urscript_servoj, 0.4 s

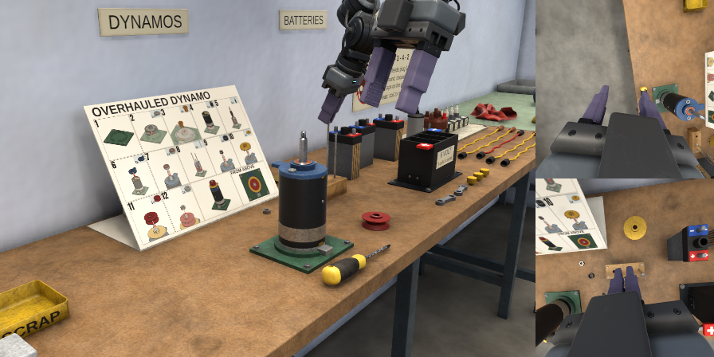R joints 44 56 -115 109 -11 -64 146, 276 -317 201, 35 -25 -90, -59 -81 0, 8. L joints 3 52 -74 131 60 -85 49, 265 238 327, 31 18 -94, 50 -87 0, 56. Torso joints 774. Base. Camera 424 893 427, 0 -95 -30, -100 1 -1
servoj([0.7642, 0.9771, -2.0128, 1.9012, -0.1891, -1.1117, 2.5532]) # right
rq_move(234) # right
servoj([0.0484, 0.9048, -1.2904, 2.2846, 1.0487, -1.4857, 0.8544]) # left
rq_move(103) # left
set_torso([0.774])
set_base([0.000, 0.000, 0.0000])

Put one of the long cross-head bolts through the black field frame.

servoj([0.8303, 1.0107, -1.9617, 2.0857, -0.3438, -1.1845, 2.4957]) # right
rq_move(255) # right
servoj([0.0464, 0.9052, -1.2879, 2.2843, 1.0497, -1.4852, 0.8515]) # left
set_base([0.000, 0.000, -0.0001])
